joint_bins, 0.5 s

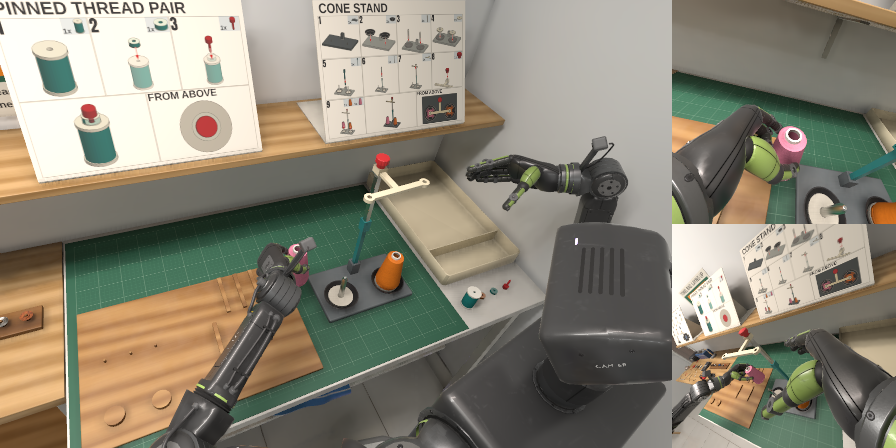R joints 26 51 37 126 98 -93 72, 358 -284 1183, 16 89 -42, 98 -18 0, 96, tips 15 -12 123, 21 106 124, 4 106 125, -13 107 122, -28 104 102. L joints 56 45 -60 114 38 -53 98, 541 64 948, 18 -72 -67, -97 -24 0, 29, tips 15 -15 124, 16 -72 126, 7 -45 63, -10 -43 56, -22 -41 51. Torso joints 378. Base. Camera 43 415 1681, 53 -48 -70, -56 -81 14

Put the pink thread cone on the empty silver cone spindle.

128 128 128 128 128 128 128 255 128 128 128 128 128 128 128 128 128 128 128 128 128 128 128 149 93 123 165 111 62 168 37 128 128 128 128 128 128 128 128 128 128 128 128 128 128 128 128 128 128 128
